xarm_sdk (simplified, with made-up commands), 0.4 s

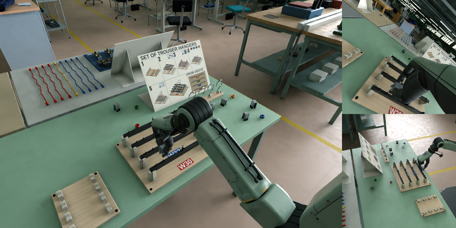R 437 301 149, 1 -1 -100, 85 53 1, 5, tips 19 38 149, 22 70 150, 8 54 76, -14 52 68. Base. Camera -66 297 709, 77 -3 -63, -2 -100 2
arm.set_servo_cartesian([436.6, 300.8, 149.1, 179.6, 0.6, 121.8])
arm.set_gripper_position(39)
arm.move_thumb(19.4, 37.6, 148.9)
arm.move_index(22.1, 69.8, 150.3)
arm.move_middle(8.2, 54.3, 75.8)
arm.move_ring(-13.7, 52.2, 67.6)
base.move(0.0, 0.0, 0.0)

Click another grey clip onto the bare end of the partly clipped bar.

arm.set_servo_cartesian([419.2, 312.7, 132.6, 180.0, 0.1, 123.3])
arm.set_gripper_position(0)
arm.move_thumb(22.4, 53.6, 143.9)
arm.move_index(24.4, 54.0, 144.4)
arm.move_middle(8.1, 53.4, 76.3)
arm.move_ring(-13.7, 52.3, 67.6)
